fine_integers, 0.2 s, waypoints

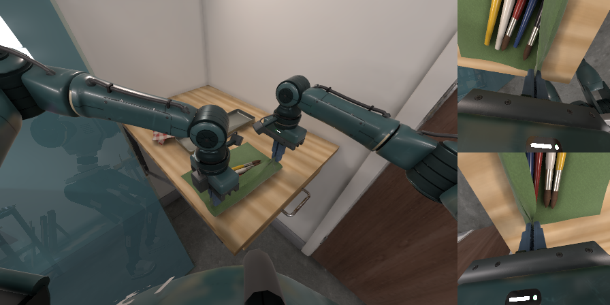R 535 -80 869, 0 0 -100, 68 74 0, 4. L 356 79 871, -1 0 -100, -66 -75 0, 2. Base. Head 8 42. Camera 112 12 1250, 74 10 -67, 14 -99 0
53474,-8043,86858,-11429,-29244,19,375,35636,7860,87059,-29361,11174,171,228,0,0,0,1387,7314

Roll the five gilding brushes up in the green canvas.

52465,-9497,87858,-11741,-29118,91,485,34428,6370,87959,-29421,11228,168,373,22,25,-3,1455,7314
